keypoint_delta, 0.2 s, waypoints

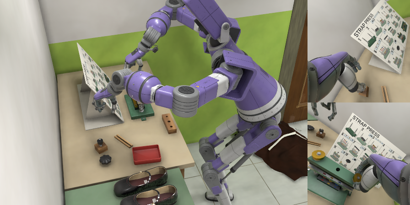R -133 996 1603, 1 100 0, -98 1 -22, 23, tips 15 27 124, 24 66 125, 7 66 125, -10 42 56. L -240 972 1276, 0 100 0, 93 0 -36, 43, tips 15 -18 124, 23 -76 125, 6 -76 125, -10 -40 66. Base. Camera 1155, -2 59 80, 100 3 0

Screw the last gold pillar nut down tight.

R500499499484501483513501517t501516496i499492498m499491496r500500500 L500500500t500500500i500500500m500500500r500500500 B500500500
